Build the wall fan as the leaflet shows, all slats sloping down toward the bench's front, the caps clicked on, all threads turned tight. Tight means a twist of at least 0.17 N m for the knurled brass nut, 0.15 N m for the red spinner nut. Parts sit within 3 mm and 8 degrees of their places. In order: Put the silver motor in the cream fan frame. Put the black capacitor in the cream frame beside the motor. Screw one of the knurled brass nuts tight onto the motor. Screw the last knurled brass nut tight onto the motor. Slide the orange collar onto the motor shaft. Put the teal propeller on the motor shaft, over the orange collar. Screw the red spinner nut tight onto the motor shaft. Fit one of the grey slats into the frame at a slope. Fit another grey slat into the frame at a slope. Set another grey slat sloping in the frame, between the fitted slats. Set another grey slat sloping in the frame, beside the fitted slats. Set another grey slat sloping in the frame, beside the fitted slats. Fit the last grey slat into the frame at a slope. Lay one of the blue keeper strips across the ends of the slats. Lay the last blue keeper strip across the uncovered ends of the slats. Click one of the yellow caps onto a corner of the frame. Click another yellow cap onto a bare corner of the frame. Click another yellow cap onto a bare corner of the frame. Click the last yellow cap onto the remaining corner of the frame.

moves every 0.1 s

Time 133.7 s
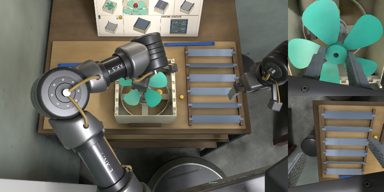C572 R582699319500600500403500475110e639599311 L503724334499600500474500403036e458632295

L507526500500500499500
L501514500
hold
hold
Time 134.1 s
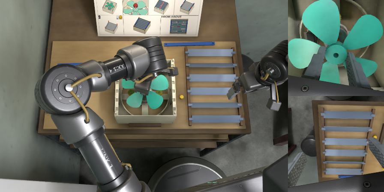C572 R581699319500600500403500475110e639599311 L503730334500600500474500403036e459637298

hold
L500500500
L499501500
L500503500
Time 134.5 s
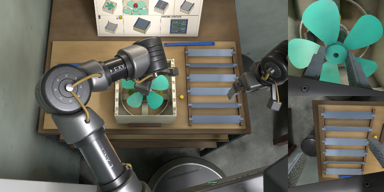C572 R581699320500600500403500475110e639599311 L503730334500600500474500403036e459637298

L500505500
L501506500
L500504500
L500502500
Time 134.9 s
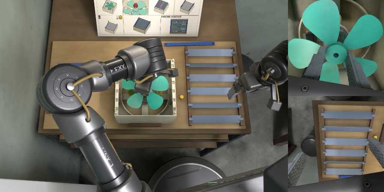C572 R581699320500600500403500475110e639599311 L503732334500600500474500403036e459638299

hold
hold
hold
L500506500
L500513500
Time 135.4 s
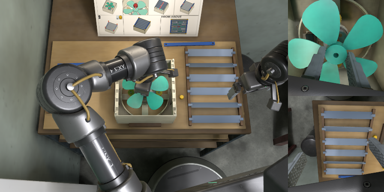C572 R581699319500600500403500475110e639599311 L503733334500600500474500403036e459639300

L500517500
L500515500
L500509499
hold
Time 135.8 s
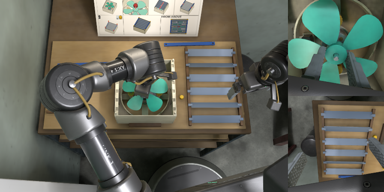C572 R581699320500600500403500475110e639599311 L503738334500600500474500403036e458643301

hold
L500500500
hold
L500500500500500500510
L500500500500500500508
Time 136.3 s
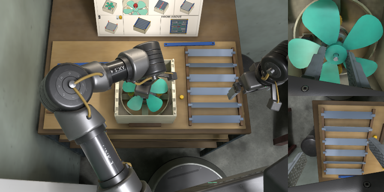C572 R581699319500600500403500475110e639599311 L503738334500600500474500403036e458643301

hold
hold
hold
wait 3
L500489500
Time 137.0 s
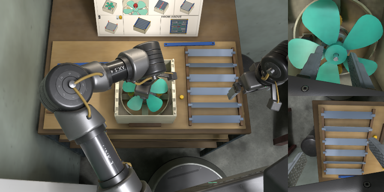C572 R581699319500600500403500475110e639599311 L503739334500600500474500403044e458643301

L500477501500496500500
L499470506500480500500
L498472512500462500500e504486495
L498479516500450500500e506492499
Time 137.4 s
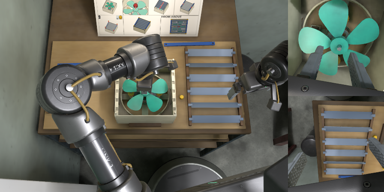C572 R581699319500600500403500475110e639599311 L503728337500600500501500400044e459637299

L498487518500445500500e506499503
L498493518500443500500e509498504
L497496518500443500500e510498505
L497497518500443500500e509503507
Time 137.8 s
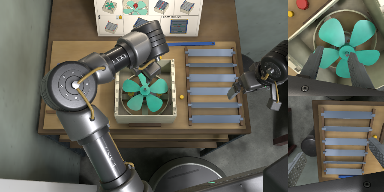C572 R581699320500600500403500475110e639599311 L502724344500600500572500430044e462636300

L497499519500442500500e510502507
L498500519500443500500e511502507
L497500519500443501500e510504507
L497501519500443501500e512504508
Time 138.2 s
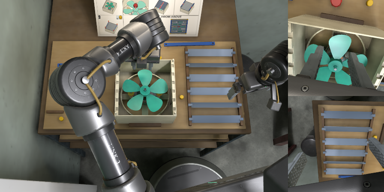C572 R581699319500600500403500475110e639599311 L501724352500600499600500505044e466638303

L497500519500443501500e511505508
L497500519500443500500e512503507
L497500519501443500500e511505507
L497500519501442501500e514504507
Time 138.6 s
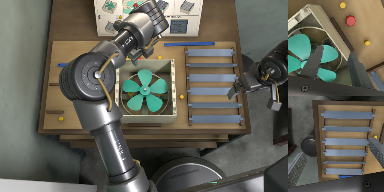C572 R581699319500600500403500475110e639599311 L499724360500600500566500575044e471640306

L497500519500443501500e515507509
L498500520500443500500e517506509
L498500519500443500500e516507508
L497502518500443500500e517507508
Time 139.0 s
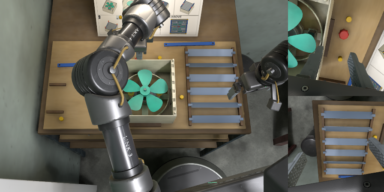C572 R581699319500600500403500475110e639599311 L498724368500600499490501600044e478642310

L497504517500443500500e516509508
L498508514500443501500e513513508
L499512512500442501500e510516508
L499518508500444500500e504518507
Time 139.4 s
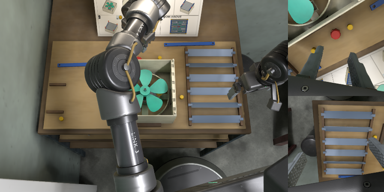C572 R581699319500600500403500475110e639599311 L497727374500600500421500561044e484647314

L499522506500447500500e501517505
L499521503500457500500e498515504
L499515501500470500500
L499508499500484500500
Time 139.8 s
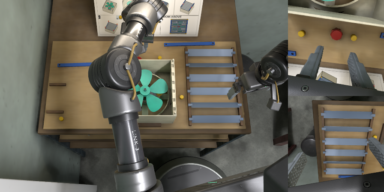C572 R581699320500600500403500475110e639599311 L497735375500600499400500505044e484654316

L500503500
hold
hold
hold
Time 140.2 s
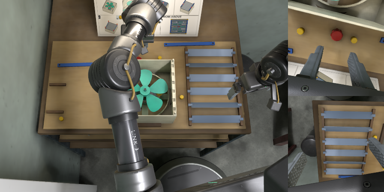C572 R581699319500600500403500475110e639599311 L497736375500600499400500500044e483654316

L500507498
L500517496
L500528493
L501533493
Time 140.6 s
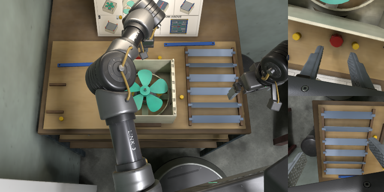C572 R581699319500600500403500475110e639599311 L497744373500600499400500500044e481658316

L500532494
L501526497501500500500
L500520498
L500516499
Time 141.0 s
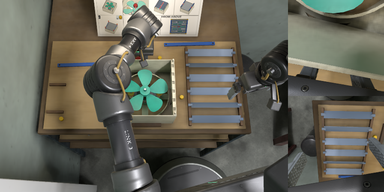C572 R581699320500600500403500475110e639599311 L497754372500600500400500500044e478665317

L500509500
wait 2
L500499500500500500460
L500499500500500500460
L500500500500500500460
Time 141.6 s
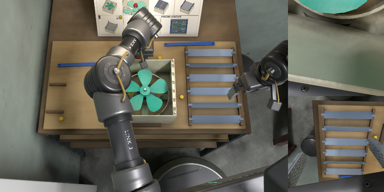C572 R581699319500600500403500475110e639599311 L497756372500600500400500500044e478667317

hold
hold
hold
hold
L500499500500500501468
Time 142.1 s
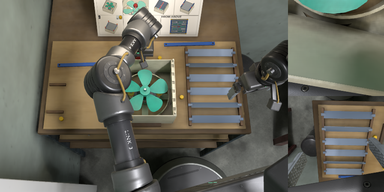C572 R581699319500600500403500475110e639599311 L497756372500600500400500500029e478667317

hold
L500500500500500500500
hold
hold
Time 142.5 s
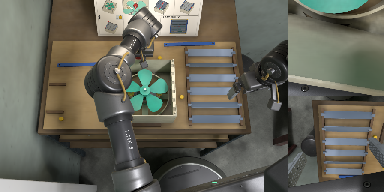C572 R581699319500600500403500475110e639599311 L497756372500600500400500500029e478667317

hold
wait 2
L500489500
L500477500
L500461500e501471495
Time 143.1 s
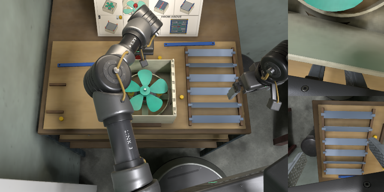C572 R581699320500600500403500475110e639599311 L497752372500600500400500500029e478664316

L500451499
L500445497e504460491
L502445494e504459489
L503451483e495457483
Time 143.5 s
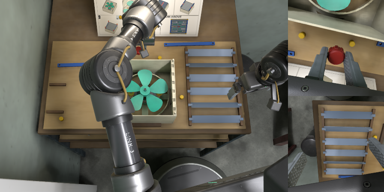C572 R581699319500600500403500475110e639599311 L497731371500600501400500500029e479648313

L505460469e483460478
L506475456e470470475
L507488448e465482476
L508498445e466491479
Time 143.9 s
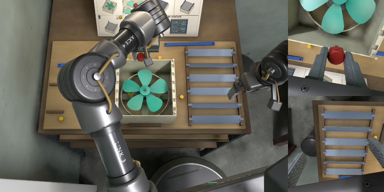C572 R581699319500600500403500475110e639599311 L500719355499600501400499500029e469635303

L508504446e470497482
L508518454e476507490
L507530464
L504532479
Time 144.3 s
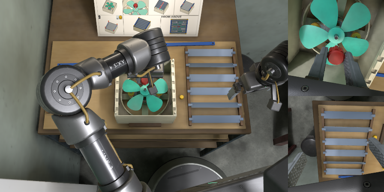C572 R581699319500600500403500475110e639599311 L503725337499600501400499500029e459637298

L501525491
L501514498
L501505500
hold
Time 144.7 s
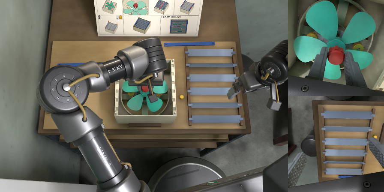C572 R581699320500600500403500475110e639599311 L503732334500600500400500500029e457642300

hold
hold
L500502500
L500504500
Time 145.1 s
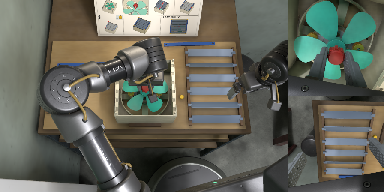C572 R581699319500600500403500475110e639599311 L503732334500600500400500500029e457642300

L500505500
L500505500
L500506500
L500505500
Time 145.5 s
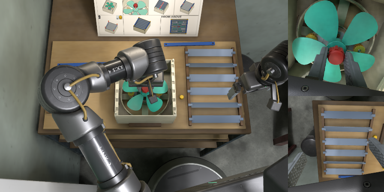C572 R581699319500600500403500475110e639599311 L503735334500600500400500500029e457644301

L500503500
hold
hold
L500501500500523500500
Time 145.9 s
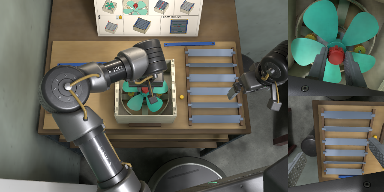C572 R581699319500600500403500475110e639599311 L503735334500600500400500502029e457644301

L500501500500546500500e503493499
L500501500500557500500
L500501500500558500500
L500501500500558500500e505492499
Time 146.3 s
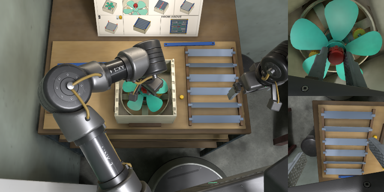C572 R581699319500600500403500475110e639599311 L503735334500600500432500573029e458642301

L500501500500558500500
L500501500500558500500
L500501500500558500500
L500501500500557500500e506492499
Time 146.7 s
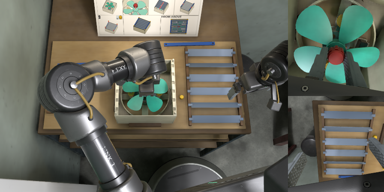C572 R581699319500600500403500475110e639599311 L504735334500600500506500600029e460639300

L500501500500558500500
L500501500500558500500
L500501500500558500500e505492499
L500501500500559500500
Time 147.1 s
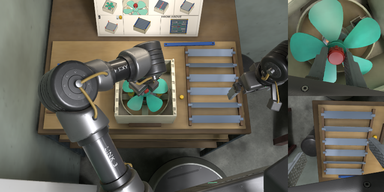C572 R581699319500600500403500475110e639599311 L503735334500600500577500563029e462635299

L500501500500558500500
L500501500500558500500
L500501500500558500500e499501500
L500501500500559500500
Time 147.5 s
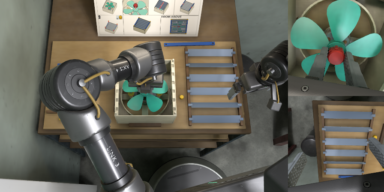C572 R581699319500600500403500475110e639599311 L503735334500600500599500486029e463634299

L500501500500558500500
L500501500500558500500e498503500
L500501500500557500500
L500501500500558500500
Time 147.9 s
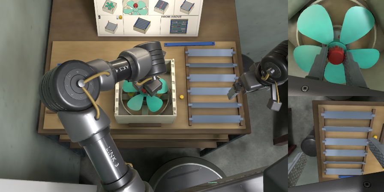C572 R581699319500600500403500475110e639599311 L503735334500600500558500418029e463634299

L500501500500558500500e500500501
L500501500500558500500
L500501500500558500500
L500501500500558500500
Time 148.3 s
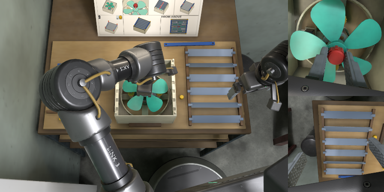C572 R581699319500600500403500475110e639599311 L503736334500600500480500402029e463633299

L500501500500558500500
L500501500500558500500
L500501500500555500500
L500501500500536500500
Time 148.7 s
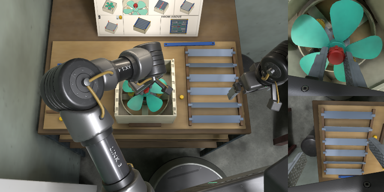C572 R581699319500600500403500475110e639599311 L503736334500600500417500444029e465631299

L500501500500515500500
hold
hold
L500501500500499500510
L500501500500499500507
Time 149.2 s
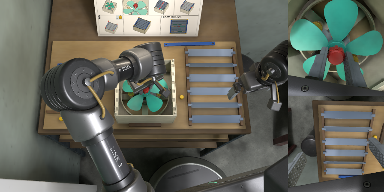C572 R581699319500600500403500475110e639599311 L503736334500600500414500449029e465631299

hold
hold
L500499500500496500500
L500499500500478500500
